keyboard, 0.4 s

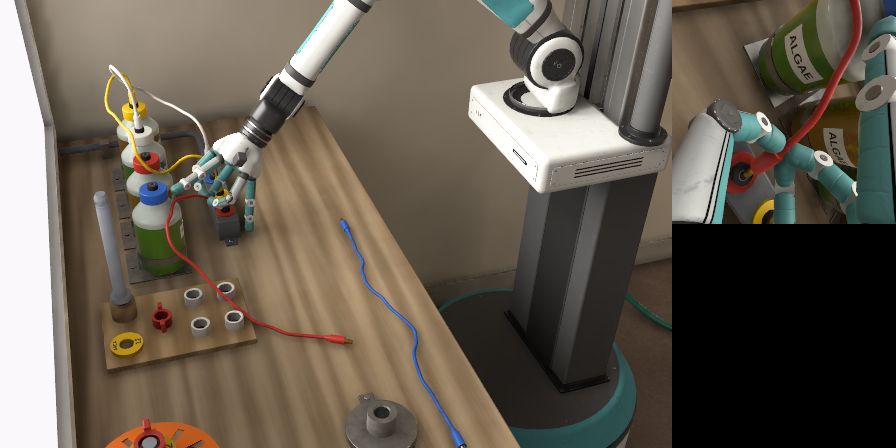R -254 913 1331, -60 71 -37, -53 0 85, 6, tips 0 -12 131, 99 -32 141, 5 7 131, -7 10 132, -99 -32 141. Base. Camera 998, 0 59 81, 100 0 0

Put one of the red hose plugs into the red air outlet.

> d5 f6 w3 x6
